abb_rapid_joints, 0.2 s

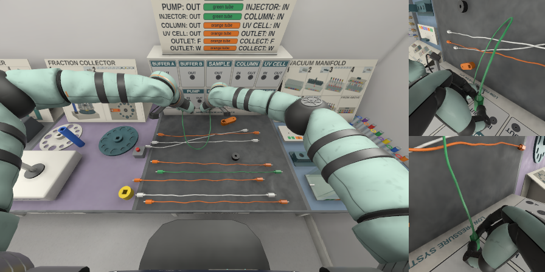R joints 87 24 -88 56 82 -44 -40, 682 -27 919, 71 -31 -63, 0 90 -44, 4, tips 15 27 91, 15 49 92, 6 38 52. L joints 95 53 -88 105 77 -58 -12, 569 89 1015, 71 31 -63, 0 90 43, 3, tips 15 -27 91, 15 -49 91, 6 -38 53. Torso joints 268. Base. Head 0 46. Camera 126 1 1389, 62 0 -79, 0 -100 0
T_ROB_R: MoveAbsJ [87.5,24.1,-87.5,56.4,82.5,-44.5,-40.1], vmax, fine, tool0;
T_ROB_R: g_MoveTo 3.5;
T_ROB_R: Set_thumb [15.3,27.0,90.7];
T_ROB_R: Set_index [15.3,48.6,91.5];
T_ROB_R: Set_middle [5.7,37.8,52.1];
T_ROB_L: MoveAbsJ [95.2,52.6,-87.7,104.6,76.7,-58.3,-11.8], vmax, fine, tool0;
T_ROB_L: g_MoveTo 3.4;
T_ROB_L: Set_thumb [15.0,-27.4,90.8];
T_ROB_L: Set_index [15.2,-49.0,91.4];
T_ROB_L: Set_middle [5.5,-37.8,52.9];
Set_torso [268.4];
Set_base [0.0,0.0,0.0];
Set_head [0.1,45.9];

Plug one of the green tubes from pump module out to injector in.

T_ROB_R: MoveAbsJ [87.4,23.4,-87.1,54.7,83.4,-44.4,-41.7], vmax, fine, tool0;
T_ROB_R: g_MoveTo 0.0;
T_ROB_R: Set_thumb [15.8,34.5,86.9];
T_ROB_R: Set_index [16.6,41.7,87.7];
T_ROB_R: Set_middle [5.7,37.8,52.5];
T_ROB_L: MoveAbsJ [95.1,52.6,-87.7,104.5,76.8,-58.2,-11.9], vmax, fine, tool0;
T_ROB_L: g_MoveTo 0.0;
T_ROB_L: Set_thumb [15.8,-35.9,86.3];
T_ROB_L: Set_index [16.4,-42.3,87.9];
T_ROB_L: Set_middle [5.5,-37.3,53.5];
Set_base [0.0,-0.1,0.0];
